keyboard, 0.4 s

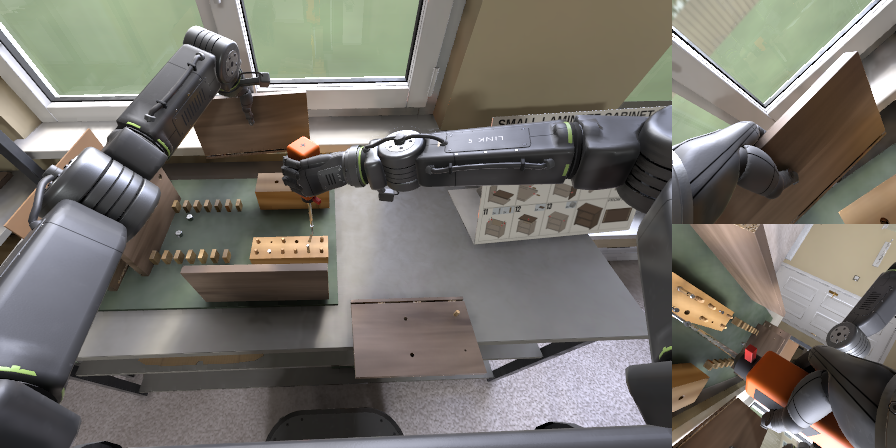R -72 358 399, -58 33 74, -76 9 -64, 25, tips 13 11 105, 17 55 106, 4 43 100, -11 41 96, -23 48 90. L -201 379 609, 0 100 0, 8 0 -100, 9, tips 14 -30 104, 18 -52 106, 2 -52 105, -10 -53 102, -24 -54 92. Base. Head -2 52. Camera 1343, 0 79 61, 100 0 0

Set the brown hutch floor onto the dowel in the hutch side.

R> x15 L> r1 x9
